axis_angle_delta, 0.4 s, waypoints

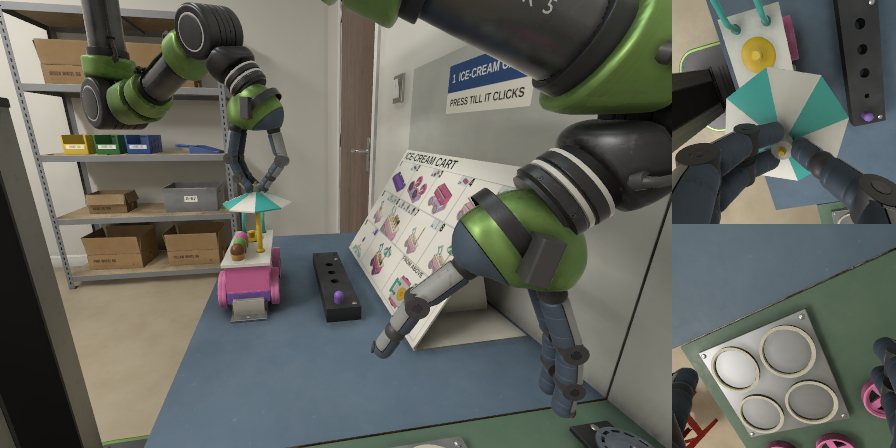R 552 -342 119, -17 5 -98, 93 -33 -17, 126, tips 0 -75 146, 12 74 147, -12 74 147. L 357 3 227, -5 2 -100, 94 -33 -5, 5, tips 0 13 145, 12 -8 146, -12 -10 147. Base. Camera 399 -541 313, 17 94 -29, 99 -17 1

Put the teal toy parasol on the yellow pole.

right position: 0.0 0.0 0.0; rotation: -0.98 -0.21 -0.02 0.1
left position: 0.0 0.0 -0.4; rotation: -0.67 -0.69 0.28 0.1; gripper: 0.0; thumb: 0.0 -0.5 -0.1; index: 0.0 0.4 -0.1; middle: 0.0 0.5 -0.2
base: 0.0 0.0 0.0
